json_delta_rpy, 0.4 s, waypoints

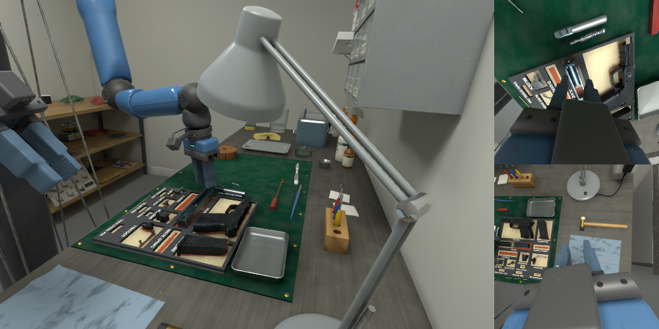R 468 -306 241, 62 15 -77, 24 -97 0, 27. L 487 94 73, 10 5 -99, 87 -49 6, 33. Base. Camera 765 -539 374, -23 91 -34, 96 26 5

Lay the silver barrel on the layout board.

{"right": {"position": {"x": 0.1, "y": -0.1, "z": -0.3}, "rotation": {"roll": 0.1, "pitch": -0.6, "yaw": -0.6}}, "left": {"position": {"x": 1.7, "y": 43.5, "z": 2.4}, "rotation": {"roll": 5.2, "pitch": -3.1, "yaw": -27.5}, "grip": 0.29}, "base": {"forward": 0.1, "left": -0.5, "turn_left": 0.0}}
